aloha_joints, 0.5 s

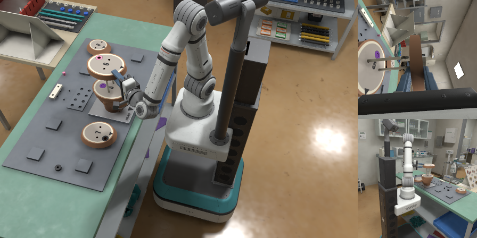R joints -63 8 140 -82 95 59, 384 151 281, 80 -60 0, 0 0 100, 25. Torso joints 415. Base. Camera -98 1051 1293, 14 -59 -79, -96 -26 3
[-1.098, 0.137, 2.449, -1.427, 1.658, 1.024, 0.23, 0.415, 0.000, 0.000, 0.000]

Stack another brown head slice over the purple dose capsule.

[-1.103, 0.178, 2.458, -1.425, 1.663, 1.074, 0.15, 0.415, 0.000, 0.000, 0.000]
